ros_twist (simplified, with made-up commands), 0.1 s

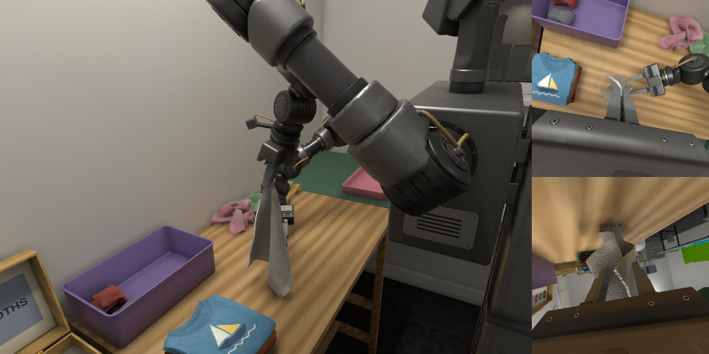R 464 61 106, -47 75 -47, -85 -53 1, 41. L 448 117 323, 38 2 -93, 3 -100 0, 3. Base. Camera -9 794 662, 52 -77 -37, -83 -55 -4

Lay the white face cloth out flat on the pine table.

right_twist: {linear: {x: 0.003, y: 0.001, z: -0.003}, angular: {x: 0.00, y: 0.00, z: 0.00}}
right_gripper: {position: 0.037}
left_twist: {linear: {x: 0.000, y: 0.000, z: 0.000}, angular: {x: 0.00, y: 0.00, z: 0.00}}
left_gripper: {position: 0.004}
cmd_vel: {linear: {x: 0.000, y: 0.000}, angular: {z: 0.00}}
